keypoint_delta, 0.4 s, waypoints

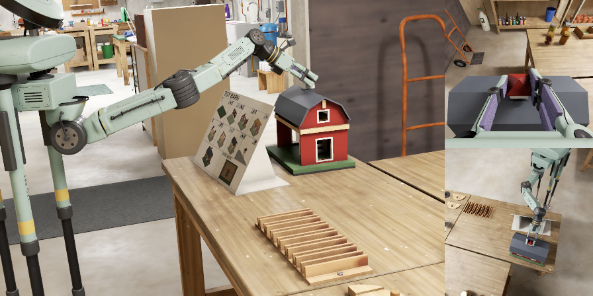R 284 315 2028, 78 60 16, 21 0 -98, 38. Base. Camera 614, -2 26 97, 100 7 0

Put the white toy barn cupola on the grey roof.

R500502499507501464491501538 B500500500
